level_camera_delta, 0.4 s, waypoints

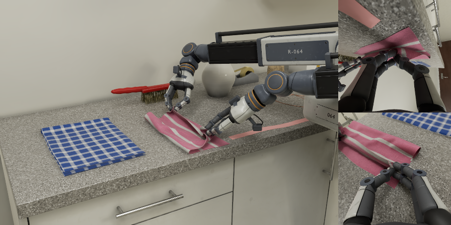R 4 447 1259, -32 64 -70, -90 2 43, 0, tips 0 -7 146, 12 4 148, -12 1 145. L 115 446 1048, -72 64 26, -28 7 -96, 0, tips 0 8 146, 12 -5 147, -12 -5 147. Camera 1390, -1 35 94, 100 3 0

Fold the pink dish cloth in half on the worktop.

R502500501501500501500t500508496i500491496m500497499 L502501501500500500500t500492496i500507497m500507497
